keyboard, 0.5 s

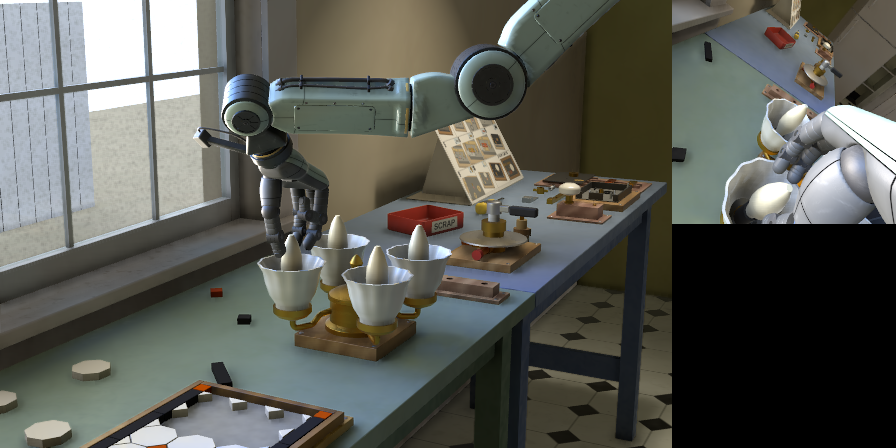R -74 400 1555, 0 100 0, 56 0 83, 43, tips 17 26 148, 31 88 150, 8 89 150, -13 51 72. Base. Camera 1377, 0 23 97, 100 0 0

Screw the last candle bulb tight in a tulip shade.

> d5 r54 q18 z6 thumb 1 0 0 middle 0 -1 0 ring 0 -2 5
